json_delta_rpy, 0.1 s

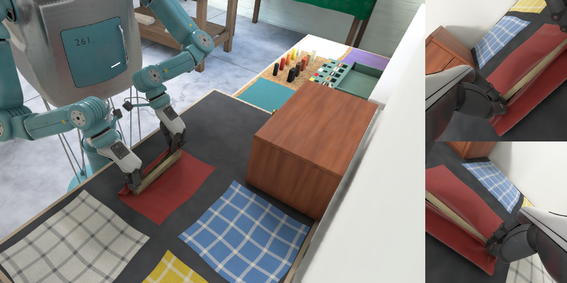R 505 -162 45, 0 0 -100, 99 13 0, 0, tips 15 43 123, 21 53 125, 4 50 124. L 472 17 41, 0 0 -100, -99 -13 0, 0, tips 16 -40 125, 22 -50 126, 4 -47 126. Base. Camera 1003 -429 687, -48 57 -67, 73 68 6

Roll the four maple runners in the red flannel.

{"right": {"position": {"x": 2.0, "y": 0.2, "z": 0.1}}, "left": {"position": {"x": 3.6, "y": 0.7, "z": -0.2}}}
